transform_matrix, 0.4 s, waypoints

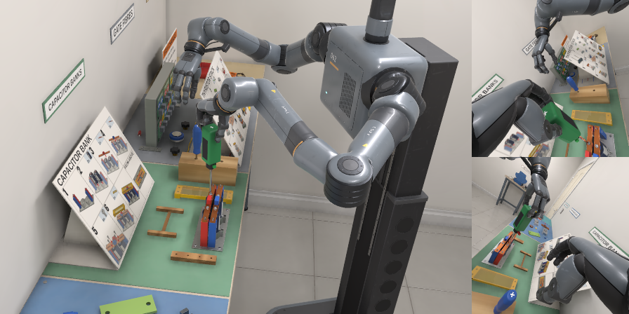R 502 -266 301, 11 18 -98, 56 80 21, 59, tips 17 9 124, 27 84 125, 6 84 125, -13 40 66. L 478 -25 308, 4 -13 -99, -34 93 -14, 36, tips 17 -19 123, 26 -72 124, 6 -72 125, -14 -43 56. Base. Camera 799 1281 1056, -25 -82 -52, -97 25 6
right matrix: -0.824 0.556 0.110 0.502 0.567 0.804 0.180 -0.266 0.012 0.211 -0.977 0.301; gripper: 0.059; thumb: 0.017 0.009 0.124; index: 0.027 0.084 0.125; middle: 0.006 0.084 0.125; ring: -0.013 0.040 0.066
left matrix: -0.940 -0.338 0.043 0.478 -0.340 0.931 -0.133 -0.025 0.005 -0.139 -0.990 0.308; gripper: 0.036; thumb: 0.017 -0.019 0.123; index: 0.026 -0.072 0.124; middle: 0.006 -0.072 0.125; ring: -0.014 -0.043 0.056
base: 0.000 0.000 0.000

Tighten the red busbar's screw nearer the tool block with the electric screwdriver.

right matrix: -0.824 0.556 0.110 0.501 0.567 0.804 0.180 -0.266 0.012 0.211 -0.977 0.301; thumb: 0.017 0.008 0.123; index: 0.027 0.085 0.125
left matrix: -0.935 -0.351 0.047 0.478 -0.354 0.926 -0.132 -0.025 0.003 -0.140 -0.990 0.304; gripper: 0.020; thumb: 0.023 -0.064 0.104; index: 0.025 -0.049 0.117; middle: 0.006 -0.051 0.117; ring: -0.013 -0.042 0.056
